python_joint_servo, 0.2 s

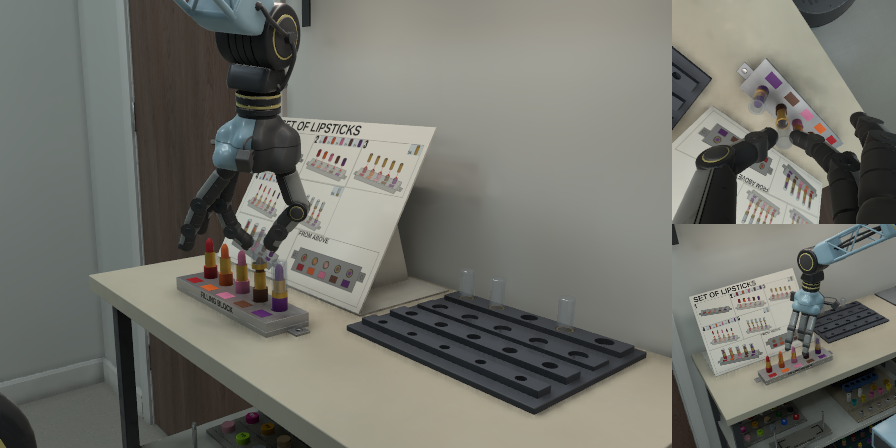R joints -4 1 18 117 8 54 -112, 534 218 117, 9 16 -98, -63 77 7, 14, tips 0 -20 174, 30 95 176, 0 17 177, -30 95 176. Torso joints 249. Camera -8 -517 327, 67 71 -21, 73 -69 0
arm.servo_j([-0.065, 0.024, 0.310, 2.035, 0.131, 0.948, -1.950])
arm.gripper.move(0.014)
arm.move_thumb(0.000, -0.020, 0.174)
arm.move_index(0.030, 0.095, 0.176)
arm.move_middle(0.000, 0.017, 0.177)
arm.move_ring(-0.030, 0.095, 0.176)
torso.move(0.249)

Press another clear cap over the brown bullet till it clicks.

arm.servo_j([-0.067, 0.035, 0.310, 2.054, 0.130, 0.916, -1.950])
arm.gripper.move(0.000)
arm.move_thumb(0.000, 0.010, 0.158)
arm.move_index(0.030, 0.095, 0.177)
arm.move_middle(0.000, -0.029, 0.147)
